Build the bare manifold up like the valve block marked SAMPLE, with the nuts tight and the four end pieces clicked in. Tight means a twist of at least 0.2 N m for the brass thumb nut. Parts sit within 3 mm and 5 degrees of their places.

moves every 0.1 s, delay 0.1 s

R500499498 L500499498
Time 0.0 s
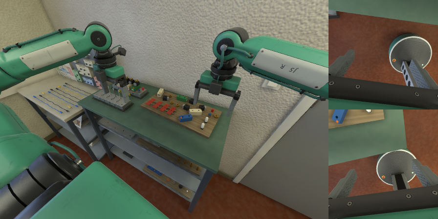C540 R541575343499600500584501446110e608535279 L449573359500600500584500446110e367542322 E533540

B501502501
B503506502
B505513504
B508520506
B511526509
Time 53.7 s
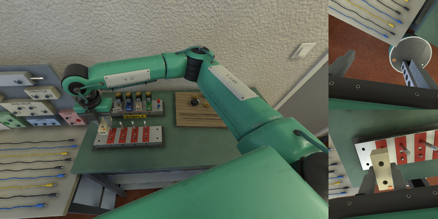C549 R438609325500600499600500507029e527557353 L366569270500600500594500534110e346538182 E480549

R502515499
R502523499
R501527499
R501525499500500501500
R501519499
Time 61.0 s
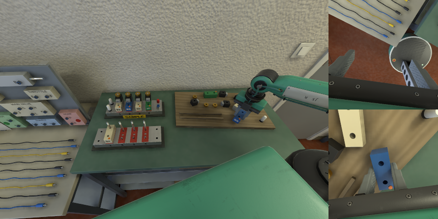C549 R592627352500600500571500430029e652556282 L365569270500600500594500534110e345538182 E480549

R443483489500491500500
R439485489500489500500
R439487488500488501500
R439487488500487501500e472503553
R439487488500487501500e464500556
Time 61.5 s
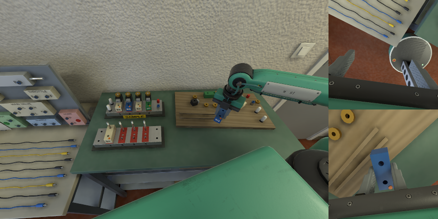C549 R565620347501600500580500440029e644559303 L365569270500600500594500534110e345538182 E480549

R439487488500487500500e458500557
R439488488500487500500e454501555
R439487489500488501500e447499552
R439487489500488501500e444498548
R439487488500487501500e438495544
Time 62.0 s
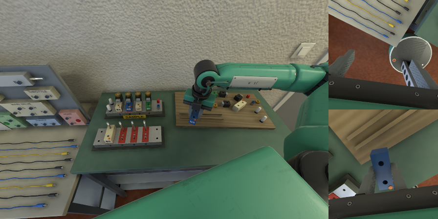C549 R532613341501600500592500462029e621559333 L365569270500600500594500534110e345538182 E480549

R439488488500487501500
R439488488500487501500
R439487488500488501500
R440487488500488501500
R440487489500487501500e434493515
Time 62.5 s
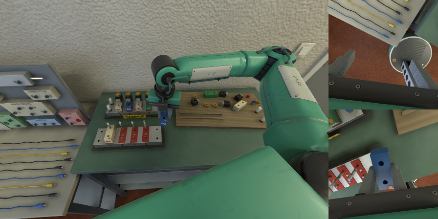C549 R495606334500600500599500486029e586556352 L365569270500600500594500534110e345538182 E480549

R439489489500488501500e432491509
R439491489500490501500
R443495489500494501500
R449498490501497501500
R464507493
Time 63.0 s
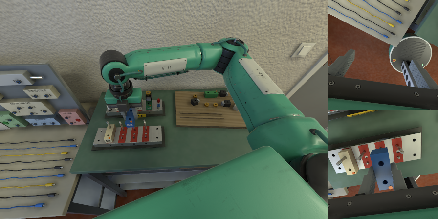C549 R465601328500600500600500505029e550552357 L365568270500600500594500534110e346537182 E480549

R479511496500500501500
R493508499
hold
R502499500
hold
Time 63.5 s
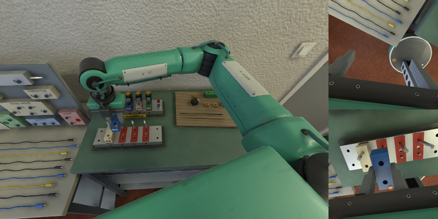C549 R451604326500600500600500507029e539554355 L366568270500600500594500534110e346537182 E480549

hold
hold
R503499500
hold
hold
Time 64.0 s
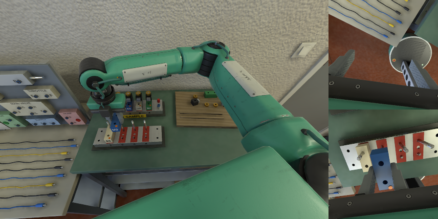C549 R451604326500600500600500507029e539554355 L365568270500600500594500534110e346538182 E480549

hold
R501503499
R501506499
R502508499499500500500
R502507499
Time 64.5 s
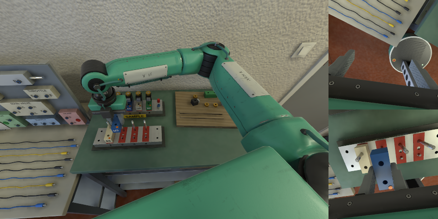C549 R451606326500600500600500507029e539555355 L365568270500600500594500534110e346538182 E480549

R501504499
hold
hold
hold
R501506500
R501515500
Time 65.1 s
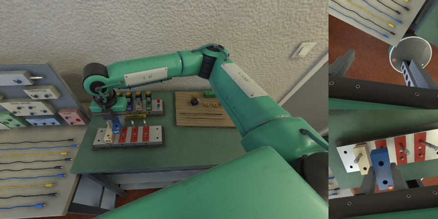C549 R451608326500600499600500507029e539556355 L365568270500600500594500534110e346538182 E480549

R501523499
R501527499e499512499
R501524499
R502519499
R502515498
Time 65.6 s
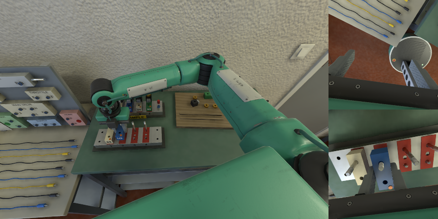C549 R451623326500600499600500507029e539564355 L365570270500600500594500534110e346540182 E480549

R501509499
R501505499
R501501499500500500510
hold
hold
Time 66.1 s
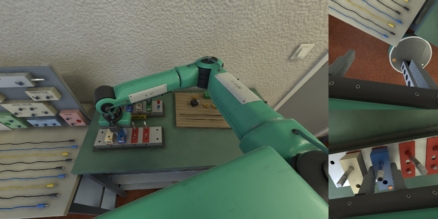C549 R451628326500600500600500507038e539567355 L365570270500600500594500534110e345540182 E480549

hold
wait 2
R501489500
R502477500
R504463500
R509454502500500500505
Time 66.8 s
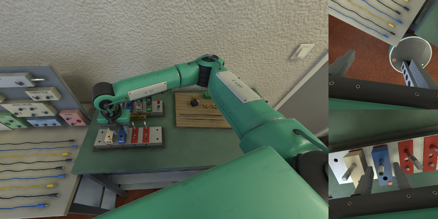C549 R451623326500600500600500507039e539565355 L365570270500600500594500534110e346540182 E480549

R519455505500501500500
R530464508500502500500
R543479513500506500500
R553493516500509500500
R559501518500511500500
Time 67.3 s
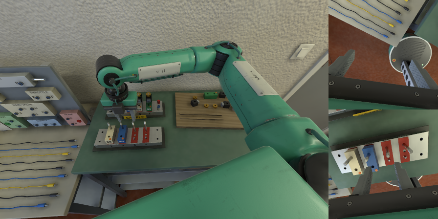C549 R463603330499600500600501502044e553555357 L366571270500600500594500534110e346540182 E480549

R561504518500513499500
R562505518500513499500e566503488
R562506519500513499500e566502483
R563506519500514500500e565503477
R563505518500514500500e564503471
